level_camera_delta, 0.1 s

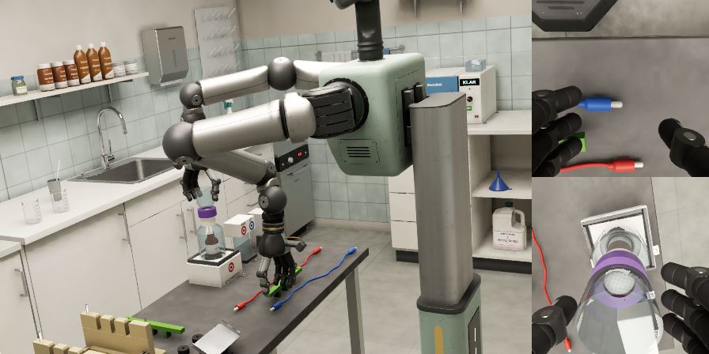R -247 515 1928, 1 100 0, -79 1 61, 67, tips 0 -44 145, 23 40 147, 0 40 147, -23 40 147. L -53 710 1643, -8 99 -10, -57 -13 -81, 61, tips 0 40 145, 23 -38 146, 0 -39 146, -23 -38 147. Base. Camera 792, -3 24 97, 99 11 0

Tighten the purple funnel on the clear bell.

R500499499500461501498t500502500i500500500m500500500r500500500 L500500500500500500499t500500500i500500500m500500500r500500500 B500500500
